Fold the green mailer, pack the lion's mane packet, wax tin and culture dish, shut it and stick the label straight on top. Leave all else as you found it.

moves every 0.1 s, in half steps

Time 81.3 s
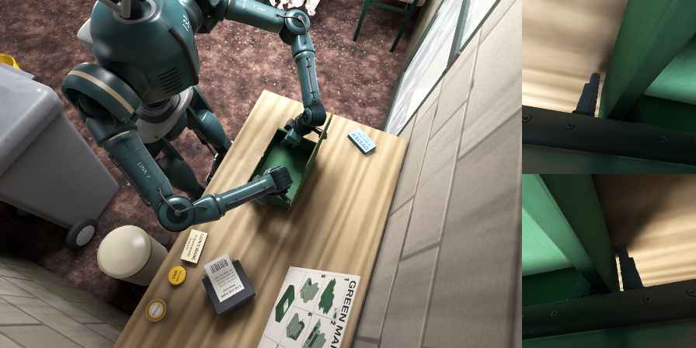C563 R490740350463591519454500411026e445672309 L519739405463591518454499411026e526662464

R491504502 L499504506
hold
hold
R500496498500498498500 L500496502502498500500
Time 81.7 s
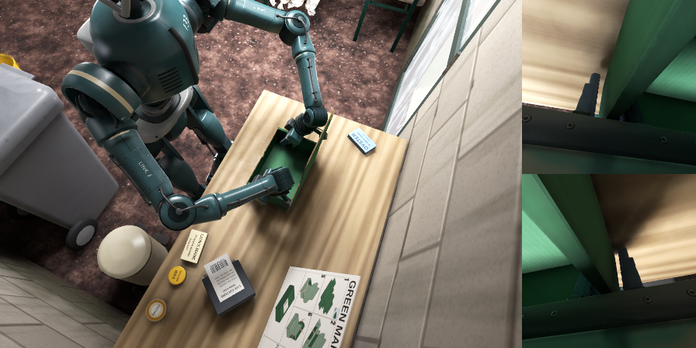C563 R490739350460590520454499411026e446671310 L519739405461590520454500411026e526662463

R507476496495498488500 L501478502497496489500
R517444492488498476500 L509446496489498477500
R521420491484500467500 L519420490482500466500
R526412488483500463500 L526410486481500462500
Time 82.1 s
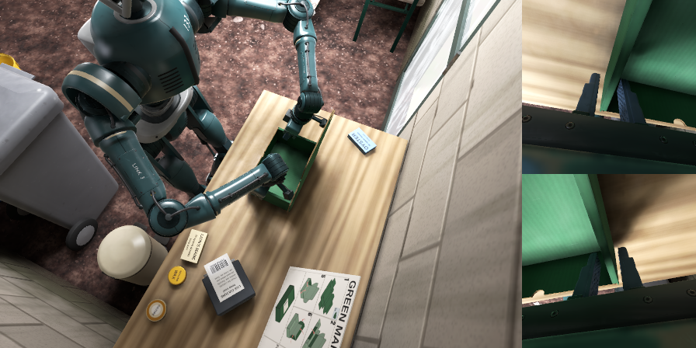C563 R493729349476596511456499410026e442666305 L521729404477597512455500411026e528655470

R524410486483496463540 L527414490480504464510
R508406485491472477540 L524432520484528473500
R486412484497446495540 L522452553488556482500e494462571
R455454468499434504539 L524462566490570489500e487468581
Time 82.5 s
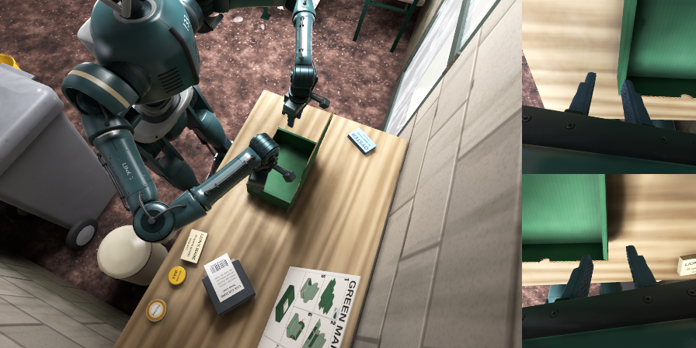C563 R494708345491600501480499402050e439656299 L527713410499600501433500425036e528645482

R429500447500432506500 L530462561490572491500e482472586
R415532437500432506500e419492463 L545462540487572493500e481478565
R415538437499432506500 L561462513487572495500
R419538438497432505500 L573464496487572495500
